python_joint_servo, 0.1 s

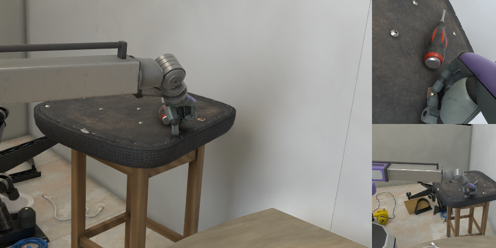R joints -51 88 316 25 -57 -60, 557 730 196, 18 3 -98, -17 99 0, 0, tips 18 34 104, 19 56 103, 6 36 87, -8 31 79, -18 32 70. Torso joints 431. Camera 964 -713 783, -24 90 -35, 96 28 7
arm.servo_j([-0.884, 1.528, 0.316, 0.444, -1.003, -1.056])
arm.gripper.move(0.000)
arm.move_thumb(0.018, 0.034, 0.104)
arm.move_index(0.019, 0.056, 0.103)
arm.move_middle(0.006, 0.036, 0.087)
arm.move_ring(-0.008, 0.031, 0.079)
arm.move_little(-0.018, 0.032, 0.070)
torso.move(0.431)

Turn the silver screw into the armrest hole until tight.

arm.servo_j([-0.889, 1.527, 0.313, 0.404, -0.982, -0.969])
arm.move_thumb(0.019, 0.040, 0.102)
arm.move_index(0.020, 0.052, 0.101)
arm.move_middle(0.006, 0.034, 0.083)
arm.move_ring(-0.008, 0.030, 0.075)
arm.move_little(-0.017, 0.031, 0.066)
